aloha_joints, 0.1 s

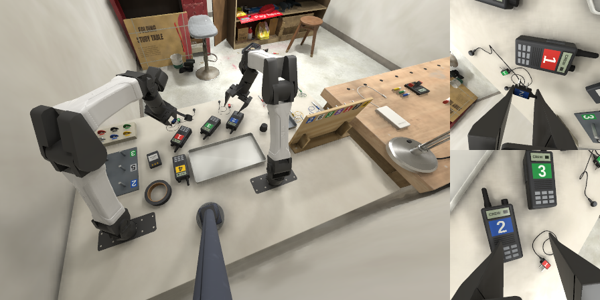R joints -6 37 72 75 66 36, 449 -248 877, -1 41 -91, 69 67 29, 75. L joints 34 25 78 59 101 74, 430 46 906, 36 0 -93, -63 73 -25, 36. Camera -95 -22 1430, 49 -17 -85, -33 -94 0
[0.585, 0.433, 1.369, 1.027, 1.769, 1.298, 0.47, -0.106, 0.644, 1.257, 1.303, 1.152, 0.637, 1.00]

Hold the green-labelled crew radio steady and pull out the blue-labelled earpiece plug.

[0.531, 0.277, 1.508, 1.028, 1.746, 1.240, 0.34, -0.196, 0.659, 1.249, 1.318, 1.121, 0.534, 1.00]
